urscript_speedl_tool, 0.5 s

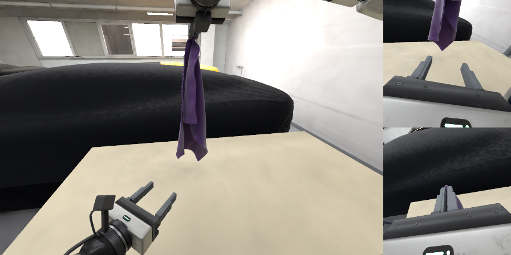R 5 -53 463, -16 42 89, 99 0 17, 4. L -86 335 241, 45 18 88, 89 0 -46, 69. Base. Head -12 29. Camera 738, 0 48 88, 100 0 0

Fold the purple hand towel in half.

speedl(in_tool([0.000, 0.000, 0.000, 0.00, 0.00, 0.00]), a=5) # right
rq_move(247) # right
speedl(in_tool([0.000, 0.000, 0.000, 0.00, 0.00, 0.00]), a=5) # left
rq_move(95) # left
set_base([0.000, 0.000, 0.000])
set_head([0.00, 0.00])
